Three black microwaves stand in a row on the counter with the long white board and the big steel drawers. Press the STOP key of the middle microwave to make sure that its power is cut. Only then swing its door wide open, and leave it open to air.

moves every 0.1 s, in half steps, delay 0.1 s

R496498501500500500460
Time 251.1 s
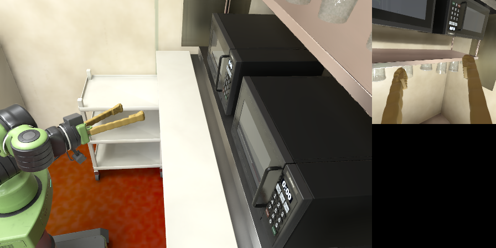C541 R470623404574508567434533568096e309574434

R507502493492500497460
R524512487479502491460
R545522478461502483460
R559528472447502479460
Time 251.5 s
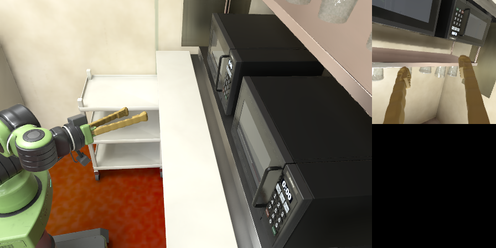C541 R476626402575513565437547562075e312573431

R570534467439500478460
R576538466434498476460
R578538465432494477460
R578538465431492479460
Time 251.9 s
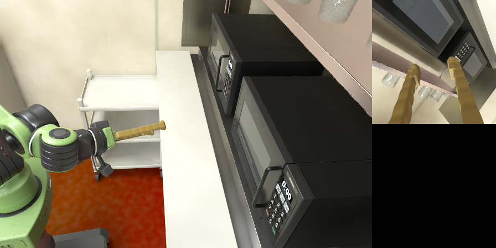C541 R494635394577531556449582525035e323569422

R576538466429490481460
R576538464429488483500
R576538464431486485500
R578538463432482487500
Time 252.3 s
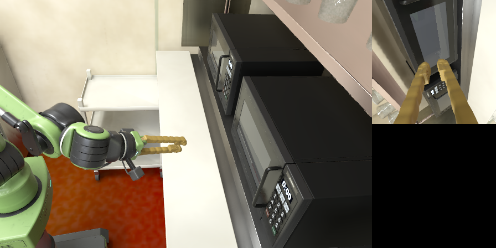C541 R510642387577546544458589481004e335567413

R576536466432478491500
R576536466432476493500
R576538464432474493500
R576538464433472495500
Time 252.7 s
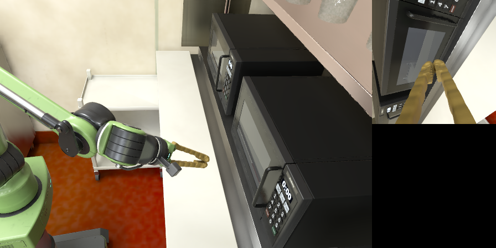C541 R529652379573562529474565429000e350567407

R576536464435470498500
R576536464436468500500
R574536466438468504500
R570534468442468506500
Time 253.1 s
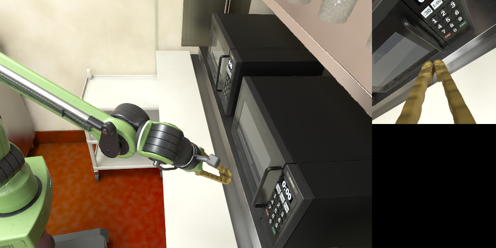C541 R544659373567573516491530405000e368569401

R559528472450470507500
R545520476460476505500
R526510484476484503500
R509504493490494501500
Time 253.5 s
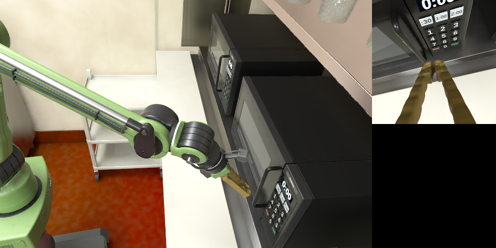C541 R554664368561579506509501400000e380572399

hold
R496496501
hold
hold
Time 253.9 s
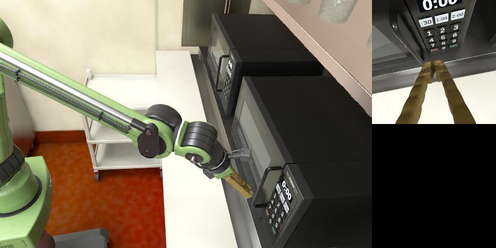C541 R555664368561579505509500400000e380572399

R496496499
R496494497
R496494497
hold
hold
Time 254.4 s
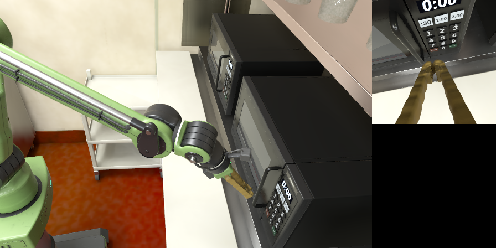C541 R554664367561579505509500400000e380572399

R506526501
R517556504
R529578504
R531584506
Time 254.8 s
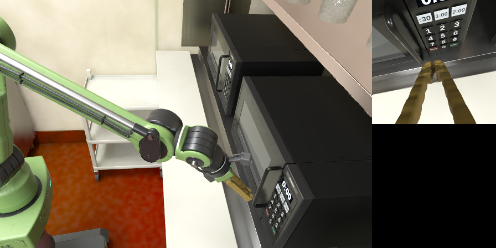C541 R558674368561579505509500400000e386574398

R535584505
R539580505500498500500
R539562505
R537542505
